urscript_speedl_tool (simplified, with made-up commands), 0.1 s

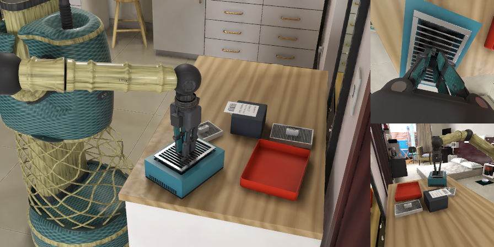R 7 838 1148, 0 100 0, 75 0 -66, 17. Camera 943, 0 55 84, 100 -1 0

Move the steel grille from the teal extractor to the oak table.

speedl(in_tool([0.000, -0.004, -0.018, 0.00, 0.00, 0.00]), a=5)
rq_move(255)
